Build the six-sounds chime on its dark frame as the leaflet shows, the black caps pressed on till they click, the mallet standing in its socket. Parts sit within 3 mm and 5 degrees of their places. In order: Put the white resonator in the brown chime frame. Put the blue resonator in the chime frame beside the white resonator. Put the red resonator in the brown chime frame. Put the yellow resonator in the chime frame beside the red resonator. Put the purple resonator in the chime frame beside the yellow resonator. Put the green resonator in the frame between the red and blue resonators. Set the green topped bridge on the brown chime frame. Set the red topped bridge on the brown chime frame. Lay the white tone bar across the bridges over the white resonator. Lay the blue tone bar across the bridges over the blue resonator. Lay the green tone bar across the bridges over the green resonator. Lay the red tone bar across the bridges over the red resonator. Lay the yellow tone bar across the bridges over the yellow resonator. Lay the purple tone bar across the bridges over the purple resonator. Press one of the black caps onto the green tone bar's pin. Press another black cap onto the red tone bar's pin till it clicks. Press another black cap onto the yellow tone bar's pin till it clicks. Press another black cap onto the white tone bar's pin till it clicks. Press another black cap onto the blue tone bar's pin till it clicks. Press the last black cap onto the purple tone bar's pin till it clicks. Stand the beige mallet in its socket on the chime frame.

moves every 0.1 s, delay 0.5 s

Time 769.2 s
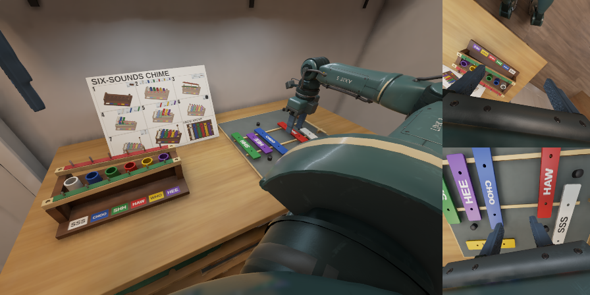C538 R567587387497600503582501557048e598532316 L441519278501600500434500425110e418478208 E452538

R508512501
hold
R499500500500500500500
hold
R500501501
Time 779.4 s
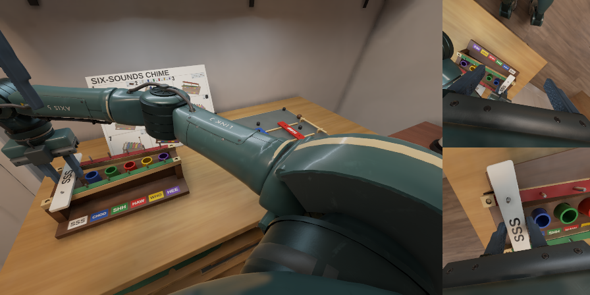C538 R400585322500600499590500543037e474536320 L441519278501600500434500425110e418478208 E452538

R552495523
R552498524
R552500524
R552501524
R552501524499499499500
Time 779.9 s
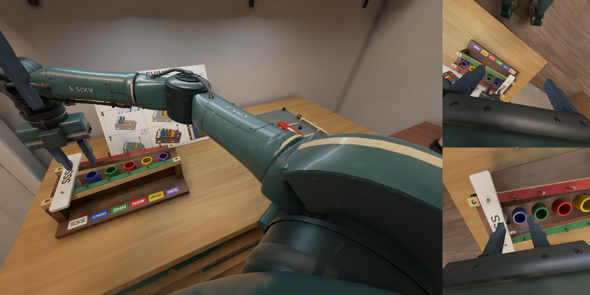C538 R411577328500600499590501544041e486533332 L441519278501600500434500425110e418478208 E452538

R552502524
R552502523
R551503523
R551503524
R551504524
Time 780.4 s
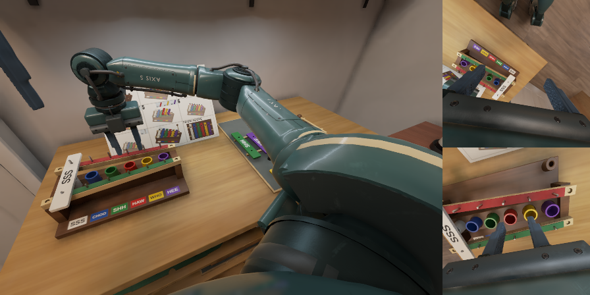C538 R438575341499600500590501543041e512534346 L441519278501600500434500425110e418478208 E452538

R551504523
R551505523
R551505523500499500500
R551506524
R551507523
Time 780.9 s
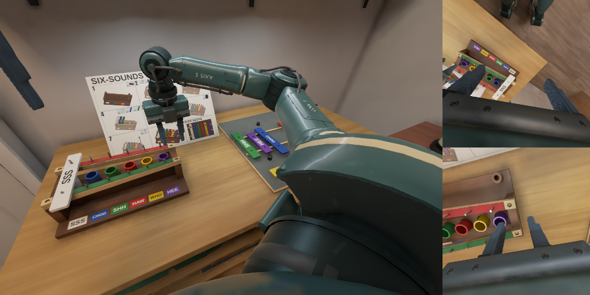C538 R466577354500600499590501544041e539537349 L441519278501600500434500425110e418478208 E452538

R551507523
R551508523
R551509523
R550510523
R550511523
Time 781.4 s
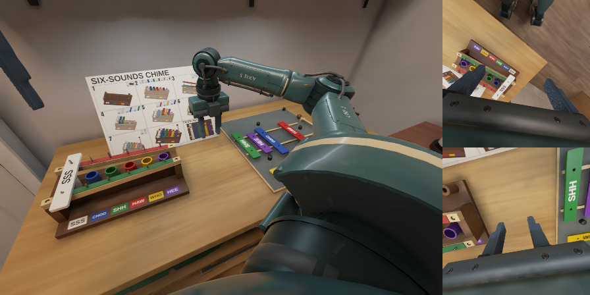C538 R493579367499600499589501545041e563539344 L441519278501600500434500425110e418478208 E452538

R550513523
R549516522500499499500
R546519521
R541522519
R528524513
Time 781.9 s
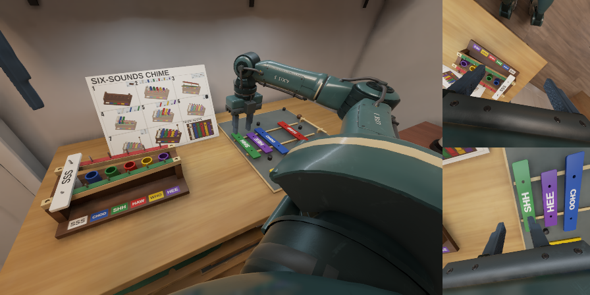C538 R519584379499600499589501545041e579539335 L441519278501600500434500425110e418478208 E452538

R516522507
R506513503
R501504501501500500500
hold
hold
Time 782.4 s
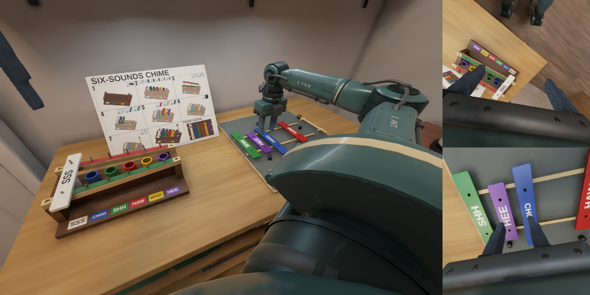C538 R544593391500600499589501546041e586538330 L441519278501600500434500425110e418478208 E452538

R501506498
R502511498500501500500
R501513498
R500512499
R499508500
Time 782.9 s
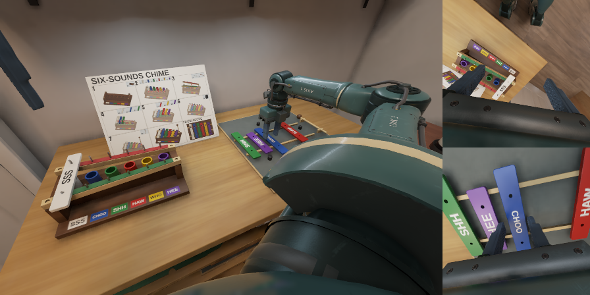C538 R548599393500600500589500546041e587538329 L441519278501600500434500425110e418478208 E452538

hold
R500500500
R500499500500500500483
hold
R500500500
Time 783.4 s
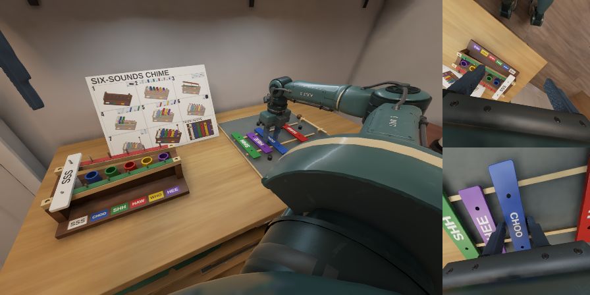C538 R548603392500600500589500545041e587538329 L441519278501600500434500425110e418478208 E452538

hold
hold
hold
R500491500
R498481499500499500500
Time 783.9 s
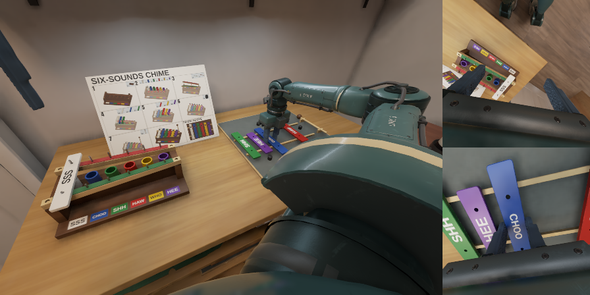C538 R548604393500600500589500545034e587538329 L441519278501600500434500425110e418478208 E452538

R490473496500494500500
R480472491500487500500
R473477488500483500500
R471483487500482500500
R470486487500481500500
R470488487500481500500
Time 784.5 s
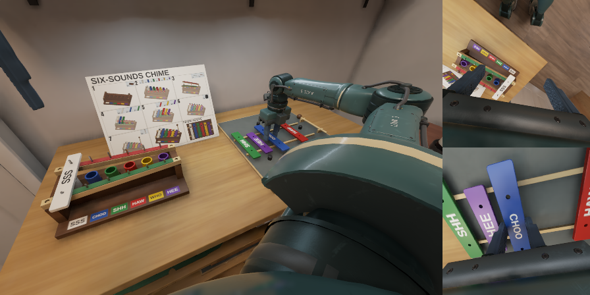C538 R548599392500600500589500546033e587538329 L441519278501600500434500425110e418478208 E452538

R470489486500481500500
R471490486499481500500
R471491487500481500500
R470492486500481500500
R470492486500481501500
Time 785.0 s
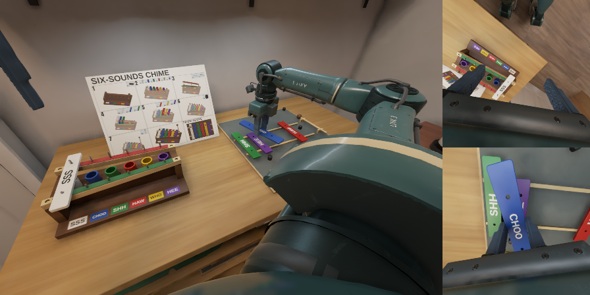C538 R535590386500600501572499569033e586538330 L441519278501600500434500425110e418478208 E452538

R471492486499481501500
R471493487499481500500
R470494487500481500500
R470494486500482500500
R470494486500482500500
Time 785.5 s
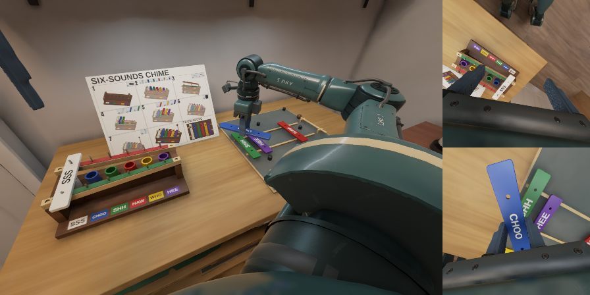C538 R519585379500600501543499590033e580539335 L441519278501600500434500425110e418478208 E452538

R470494486500481500500e481499511
R470494486500481501500e480497510
R471494486500481501500
R471495487500481500500
R471495487500481500500
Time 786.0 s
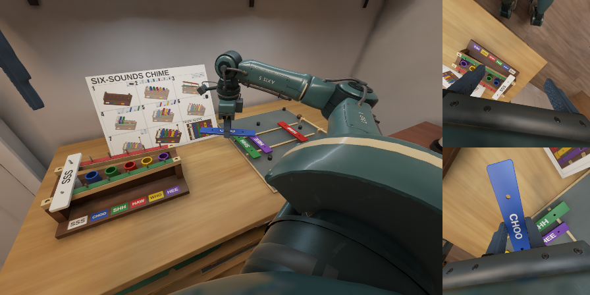C538 R504581371500600500510500600033e571540340 L441519278501600500434500425110e418478208 E452538

R470495487500482500500
R470495486500481500500
R470496486500481500500
R471496486500481500500
R471496486500481500500
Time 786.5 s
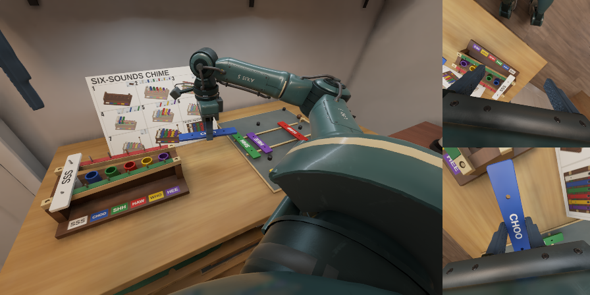C538 R487578363499600500471500596033e560540345 L441519278501600500434500425110e418478208 E452538

R471496486500481500500
R471497486500481501500
R471497487500482501500
R470497487500482500500
R470497486500481500500
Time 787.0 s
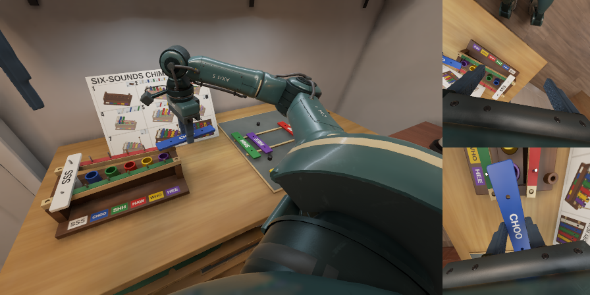C538 R471576355499600500440500580033e545540349 L441519278501600500434500425110e418478208 E452538

R470497486500481500500e472493497 Le500500499
R471497486500481500500e472486496
R471497486500481500500e473487495
R471498486500481501500
R471499486500481501500
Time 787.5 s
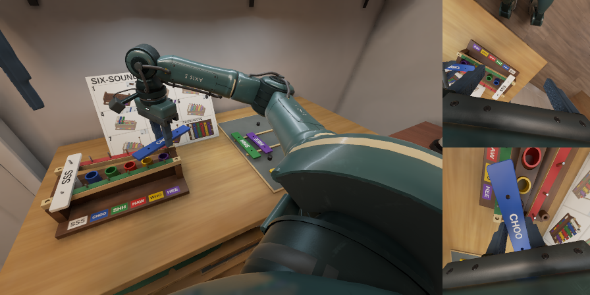C538 R456575348499600500416500554033e530540349 L441519278501600500434500425110e418478208 E452538

R471499487500481500500
R471499487500481500500
R471499486500481500500
R471500486500482500500
R471500486500482500500
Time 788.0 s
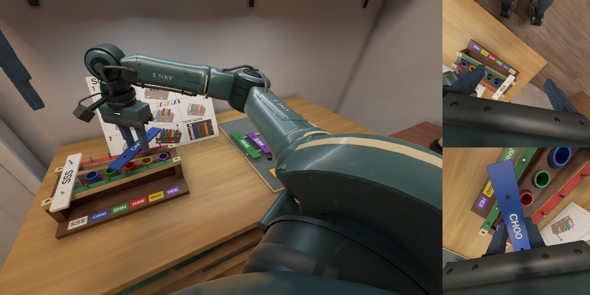C538 R440574340499600499402499522033e515535347 L441519278501600500434500425110e418478208 E452538

R471502486500481500500
R472503487500481500500
R474505488500483501500
R480509491500487501500
R487512494501492500500
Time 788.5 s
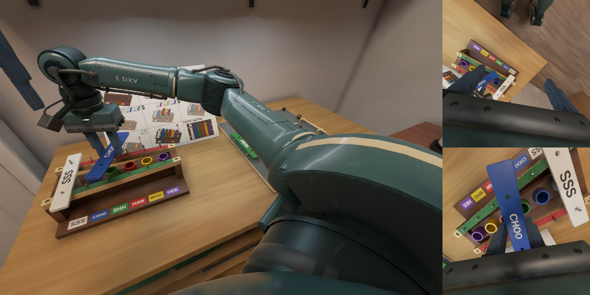C538 R425574332500600498401500487033e500534341 L441519278501600500434500425110e418478208 E452538

R494508497501496500500
R498502499
R500500500
hold
hold
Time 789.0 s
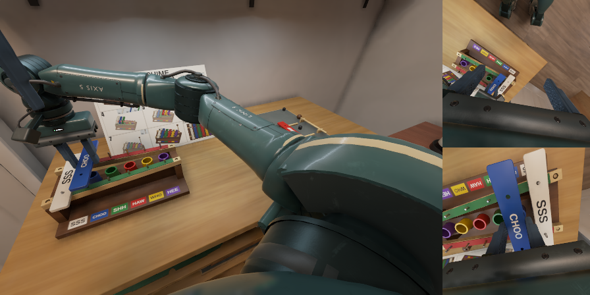C538 R412577326500600498409499459033e487534332 L441519278501600500434500425110e418478208 E452538

R500502500
R501504500
R501505500
R501505500
R500506500
R500506500
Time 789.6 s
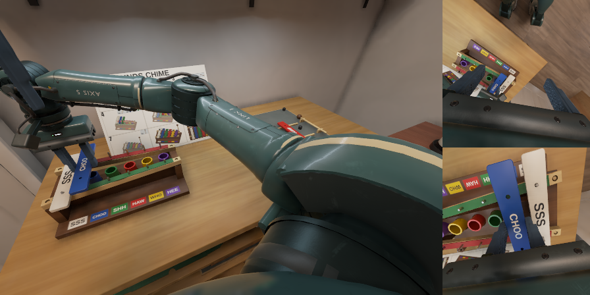C538 R411579326500600499410499457033e485535331 L441519278501600500434500425110e418478208 E452538

R500505500
R500505501
R500505501
R500506500
R500506500
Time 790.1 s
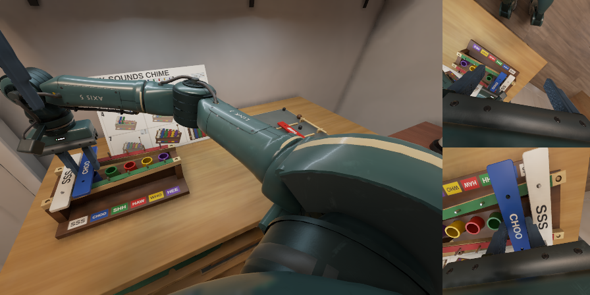C538 R411581326500600499410499457033e485537332 L441519278501600500434500425110e418478208 E452538

R500505500
hold
hold
R500500500
hold
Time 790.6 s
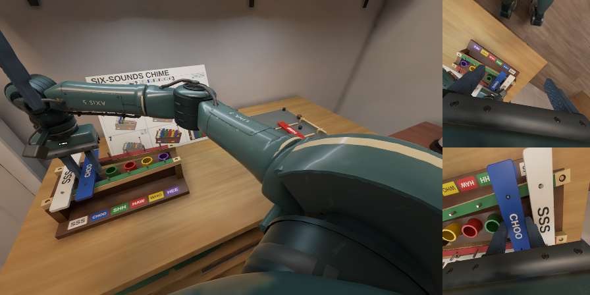C538 R411585326500600499410499457033e486538332 L441519278501600500434500425110e418478208 E452538

hold
hold
R500500500500500500510
R500500500500500500504
hold
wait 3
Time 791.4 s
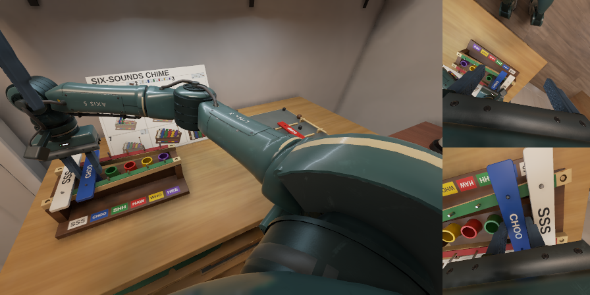C538 R411585326500600499410499457033e486539332 L441519278501600500434500425110e418478208 E452538

hold
R500492500
R503483501500500500510
R515477507
R529477515
R540484521
R546492524
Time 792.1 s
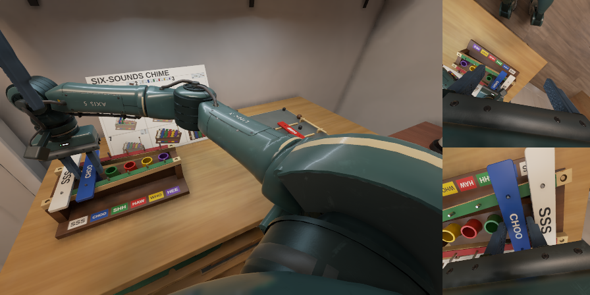C538 R411585326500600499410499457037e486539332 L441519278501600500434500425110e418478208 E452538

R549498525
R550500525
R550502525
R549504525
R549505525
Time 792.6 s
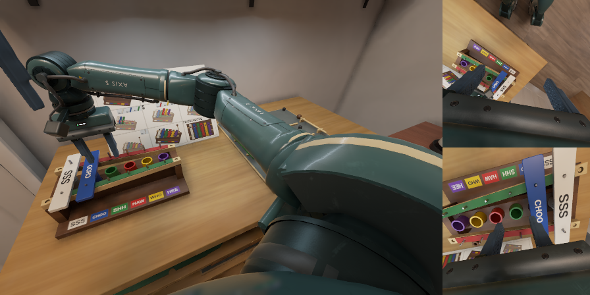C538 R424575333499600499410499457047e495535339 L441519278501600500434500425110e418478208 E452538

R549506525
R549507525500499499500
R549508525
R549508525
R549509525
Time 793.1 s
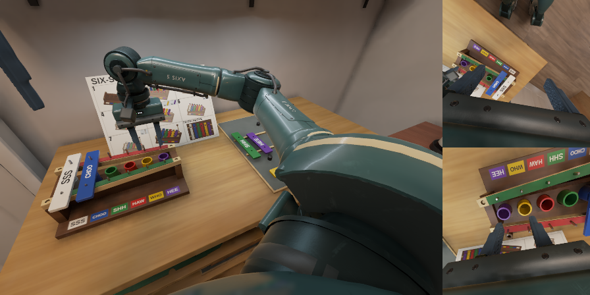C538 R450576346499600500410499457047e521537348 L441519278501600500434500425110e418478208 E452538

R548510524
R548511524
R548512524
R548513525
R548515524
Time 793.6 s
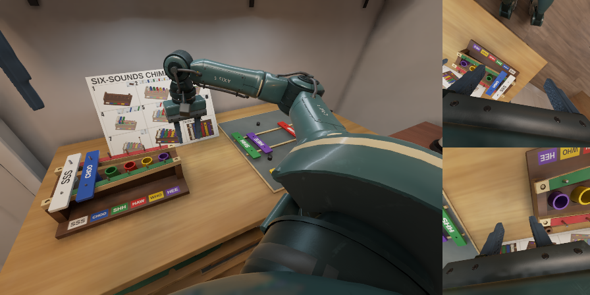C538 R476580360499600500410499456047e547539349 L441519278501600500434500425110e418478208 E452538

R547517524
R544520522500499499500
R539522520
R528523514
R516521507
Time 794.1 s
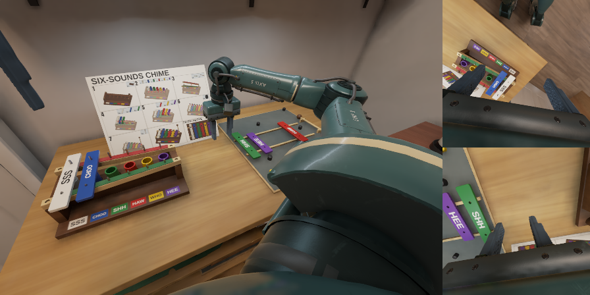C538 R502586374499600500410499456047e567540342 L441519278501600500434500425110e418478208 E452538

R506513503
hold
hold
hold
R500505499
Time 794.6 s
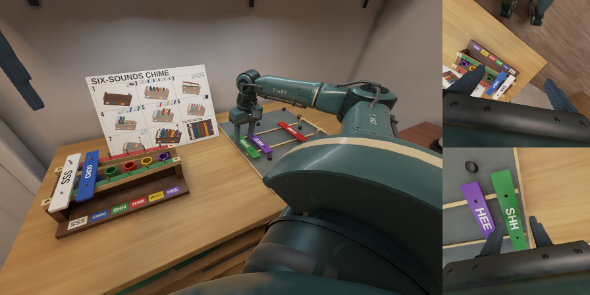C538 R521597384500600500411500455047e578540336 L441519278501600500434500425110e418478208 E452538

R501511499500501500500
R502513500
R501511500
R500506500
hold
hold
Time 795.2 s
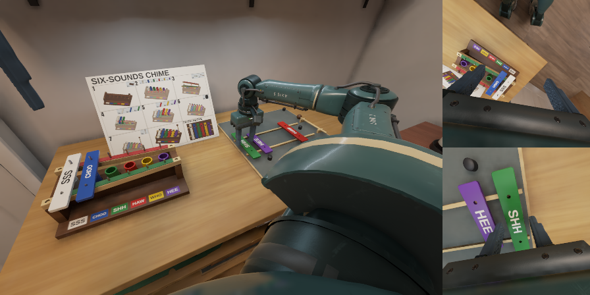C538 R521600384500600500411500455047e579541336 L441519278501600500434500425110e418478208 E452538

R500500500500500500477
hold
hold
hold
hold
hold
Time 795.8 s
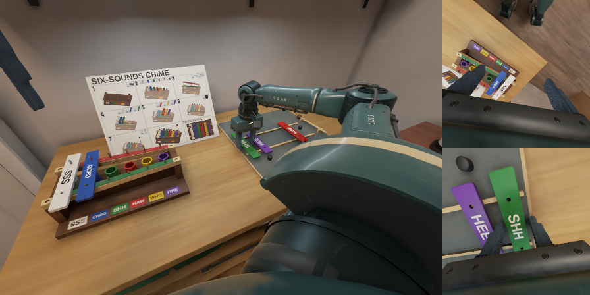C538 R522605384500600500410500456047e579541336 L441519278501600500434500425110e418478208 E452538

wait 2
R497492499
R492482496
R481475490
R470474485
R461475481
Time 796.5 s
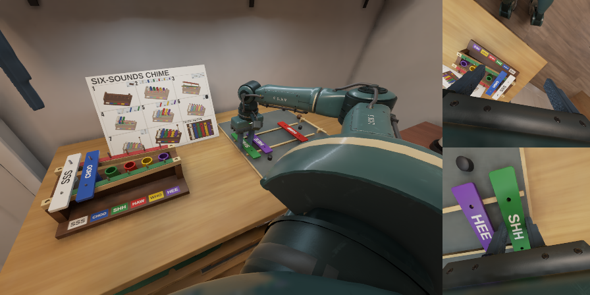C538 R522605384500600500410500456033e579541336 L441519278501600500434500425110e418478208 E452538

R456477478e478498514
R454480476e474498515
R454482476e471498515
R454484476e468499514
R453483476500501501500
